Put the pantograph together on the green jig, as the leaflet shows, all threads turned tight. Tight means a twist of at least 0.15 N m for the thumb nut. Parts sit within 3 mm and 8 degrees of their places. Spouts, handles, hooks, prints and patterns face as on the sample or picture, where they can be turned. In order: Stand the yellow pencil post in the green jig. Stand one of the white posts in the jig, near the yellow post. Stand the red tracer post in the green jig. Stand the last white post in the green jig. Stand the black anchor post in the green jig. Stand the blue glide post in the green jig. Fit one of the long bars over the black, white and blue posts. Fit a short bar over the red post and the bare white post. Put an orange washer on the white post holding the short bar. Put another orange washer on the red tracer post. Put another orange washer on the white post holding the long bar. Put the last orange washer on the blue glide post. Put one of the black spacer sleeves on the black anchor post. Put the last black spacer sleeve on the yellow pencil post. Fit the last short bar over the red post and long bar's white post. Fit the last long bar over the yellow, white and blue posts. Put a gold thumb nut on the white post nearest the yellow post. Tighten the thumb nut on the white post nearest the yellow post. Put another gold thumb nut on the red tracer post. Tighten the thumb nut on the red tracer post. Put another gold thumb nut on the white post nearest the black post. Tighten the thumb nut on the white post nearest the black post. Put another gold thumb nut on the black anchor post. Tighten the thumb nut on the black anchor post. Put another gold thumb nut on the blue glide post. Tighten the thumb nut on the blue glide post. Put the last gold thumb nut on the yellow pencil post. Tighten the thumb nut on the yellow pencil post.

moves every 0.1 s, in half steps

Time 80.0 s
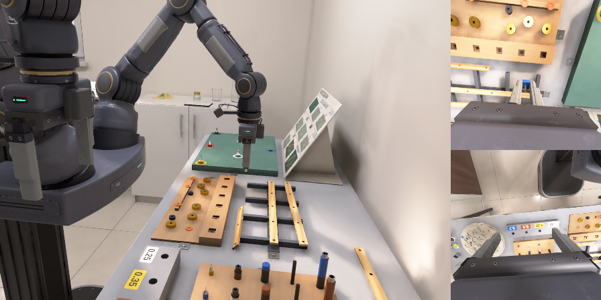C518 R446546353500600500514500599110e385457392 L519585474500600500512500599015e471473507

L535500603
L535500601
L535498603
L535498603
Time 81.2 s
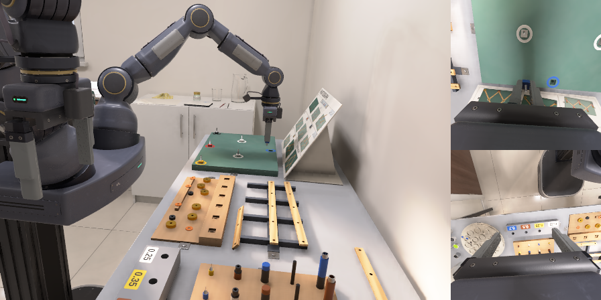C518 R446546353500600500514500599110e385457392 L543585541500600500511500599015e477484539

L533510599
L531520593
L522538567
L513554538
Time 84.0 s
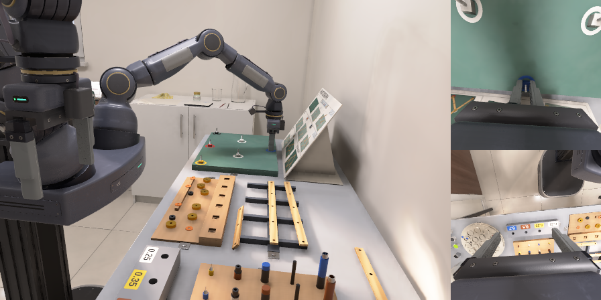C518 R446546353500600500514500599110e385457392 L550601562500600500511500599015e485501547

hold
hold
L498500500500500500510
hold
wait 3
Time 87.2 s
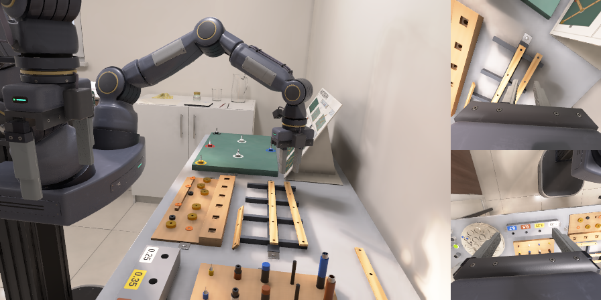C518 R446546353500600500514500599110e385457392 L550588467500600500596500527032e490496508

L499500404500532500500
L497504404500532500500
L497516414500530498500
L498530430498528498500
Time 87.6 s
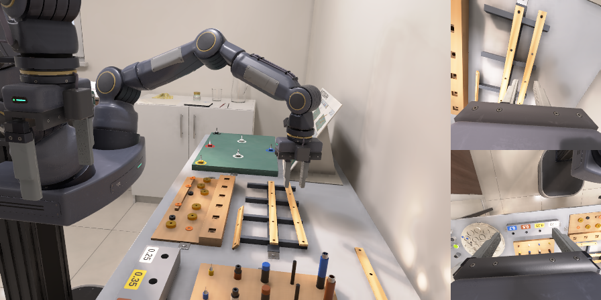C518 R446546353500600500513500599110e385457392 L550589449500600501600500507032e491504494

L499534462498522500500
L498530488500516500500
L498516498500510498500
hold
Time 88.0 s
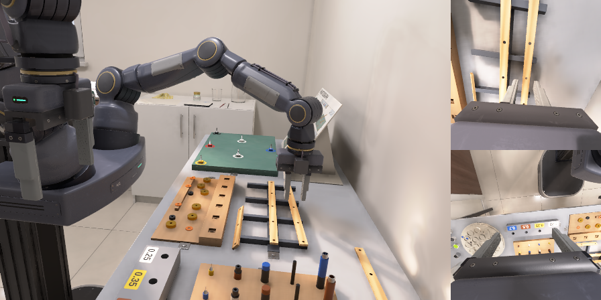C518 R446546353500600500513500599110e385457392 L550596443500600500600500493032e492510490

hold
L500498504
hold
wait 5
L498498504
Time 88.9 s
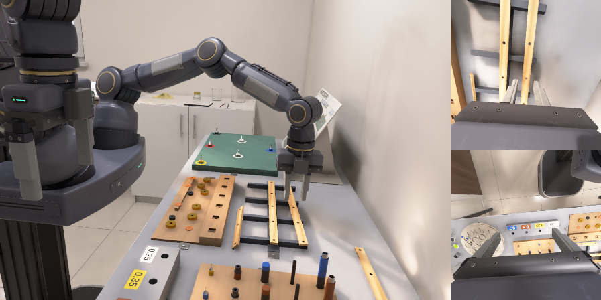C518 R446546353500600500514500599110e385457392 L550596444500600500600500493032e492510490

hold
hold
hold
L500508504
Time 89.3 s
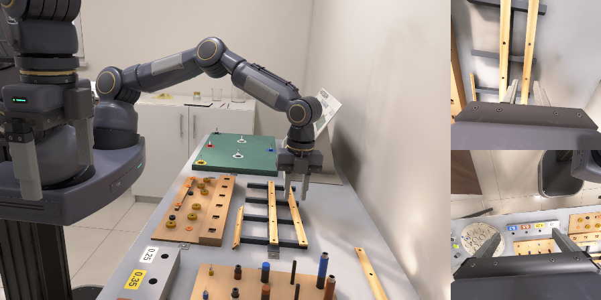C518 R446546353500600500513500599110e385457392 L550596444500600500600500493032e492510490

L500518506
L498526506
L498530504
L498524502
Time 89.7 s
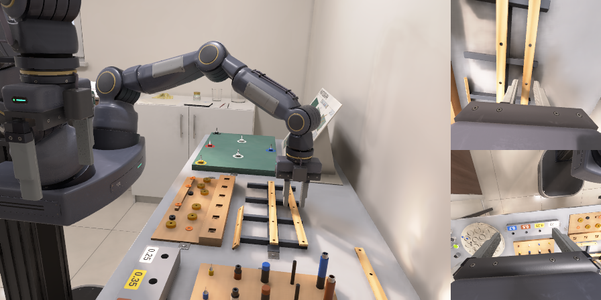C518 R446546353500600500514500599110e385457392 L550601445500600500600500493032e493513490

L500514502
hold
L498500502
L498498502500500500468
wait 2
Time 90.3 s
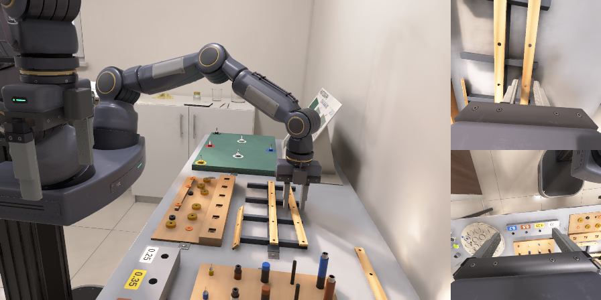C518 R446546353500600500514500599110e385457392 L550603445500600500600500493032e494514490

hold
hold
hold
hold
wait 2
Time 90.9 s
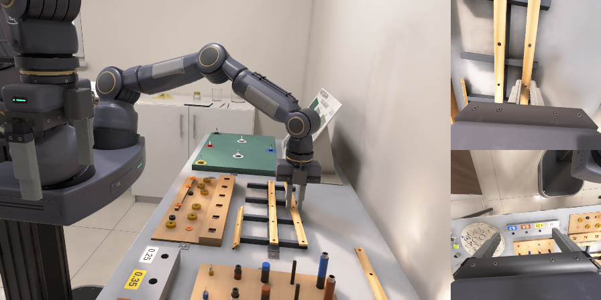C518 R446546353500600500513500599110e385457392 L550603445500600500600500493018e494514490

hold
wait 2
L498482502
L498462504
L493438518498494500500
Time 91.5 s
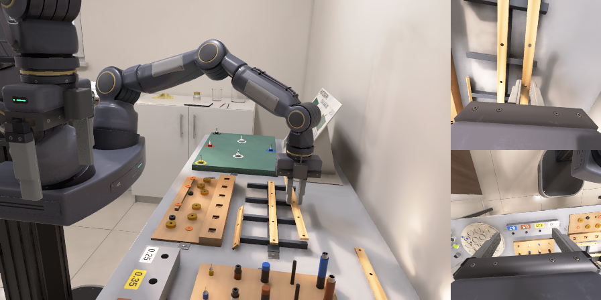C518 R446546353500600500514500599110e385457392 L550598445500600500600500494018e493511490

L487426538498490502500
L480440569500486502500
L471466593500484500500
L469486605500484500500
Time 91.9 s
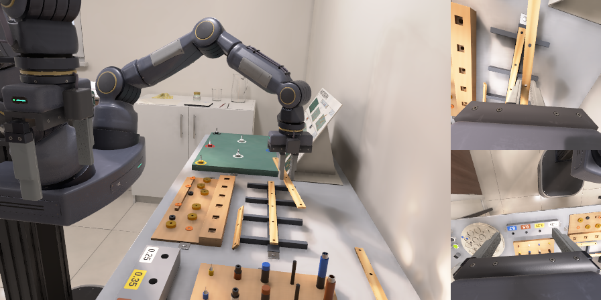C518 R446546353500600500513500599110e385457392 L545587461501600500600499505018e489497502

L469494607500484500500
L469500609500484502500
L467500609500482502500
L467498609500482500500
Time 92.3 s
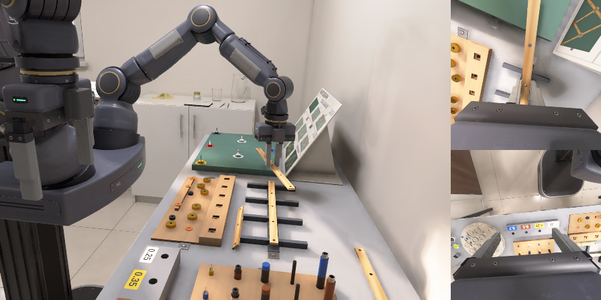C518 R446546353500600500514500599110e385457392 L538588484500600499598500518018e484487518

L469498607500482500500
L471498609502482500500
L473498611502482500500
L475498607500482500500
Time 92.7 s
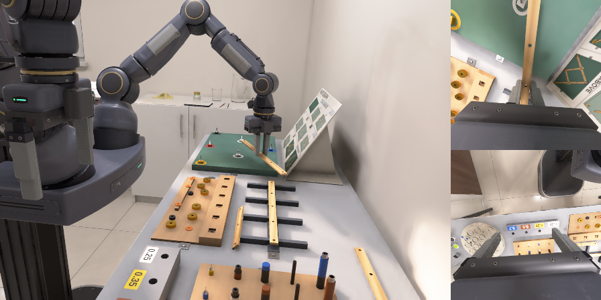C518 R446546353500600500514500599110e385457392 L532587508500600500595500531018e477480531

L475500609500482502500
L477500611500480502500
L481498609500482500500
L483498612500482500500
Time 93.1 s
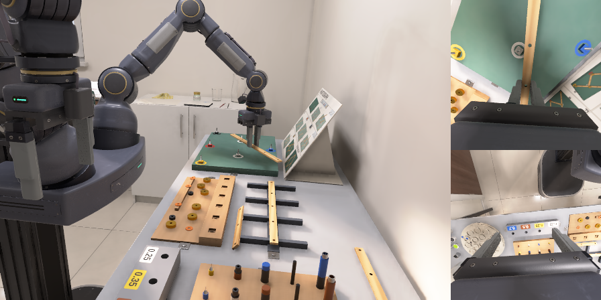C518 R446546353500600500513500599110e385457392 L528587532500600500590500544018e470478542

L485498610500482500500
L487500608502482500500
L487498610502482500500
L489498612500482500500
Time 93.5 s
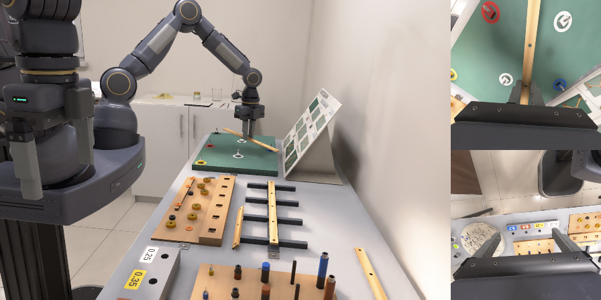C518 R446546353500600500514500599110e385457392 L526587553500600500584500554018e466479550

L489500612500482498500
L489500610502484498500
L489500610502484500500
L489506604500484500500
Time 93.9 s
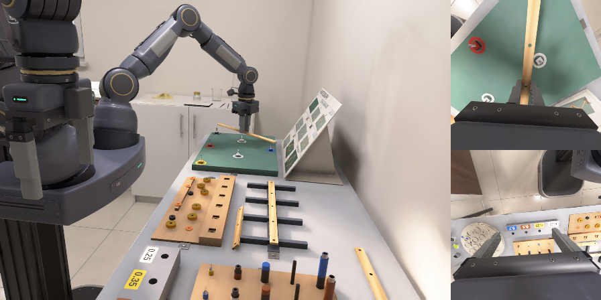C518 R446546353500600500514500599110e385457392 L523588580500600500575500566018e464483558

L491514590500486500500
L494522558500492500500
L497526526500496500500
L498516508
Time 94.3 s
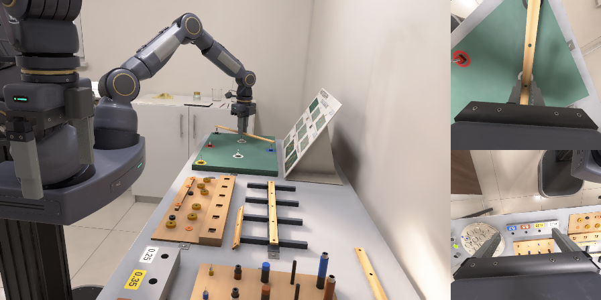C518 R446546353500600500514500599110e385457392 L523593591499600499571501570018e465489564

hold
hold
hold
L498498498
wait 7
L498498498
hold
L498498498
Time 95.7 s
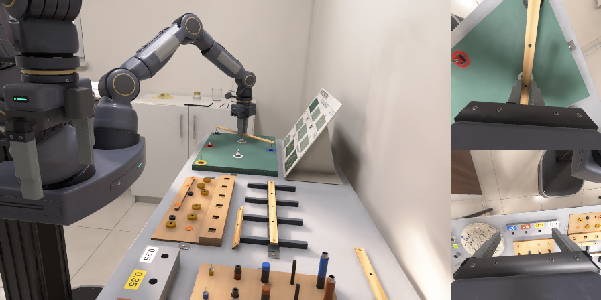C518 R446546353500600500513500599110e385457392 L522593591500600500571500570018e465489564

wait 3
L498500500
L496502500
L496504500
L498506500
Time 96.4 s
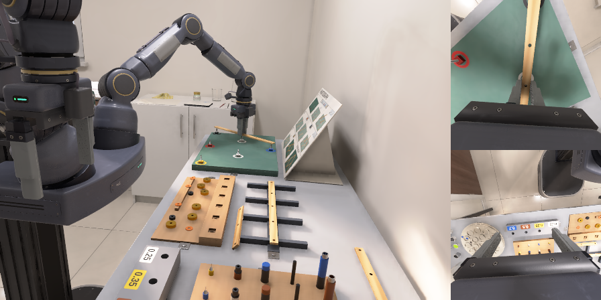C518 R446546353500600500513500599110e385457392 L522594591500600500571500570018e465489564

L498508500
L498510500
L498510500
L498508500
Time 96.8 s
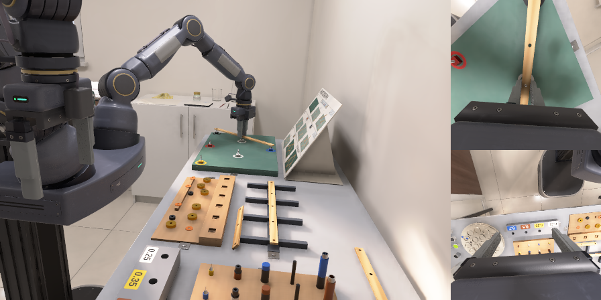C518 R446546353500600500513500599110e385457392 L522596591500600500571501570018e466491564

L498508500
L498510498
L498510498
L498508500
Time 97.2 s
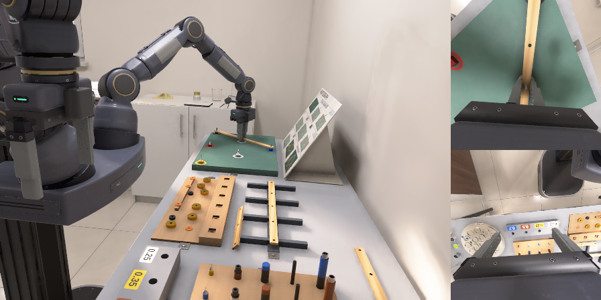C518 R446546353500600500513500599110e385457392 L522599591500600500571500570018e467492565

hold
hold
hold
L498498498500500498510
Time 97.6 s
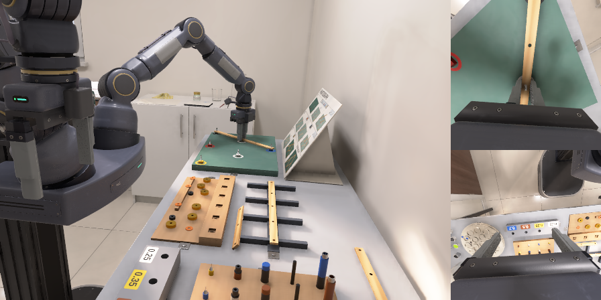C518 R446546353500600500514500599110e385457392 L522599591500600500571500570018e467492565

hold
L498498500500500500500
hold
hold
hold
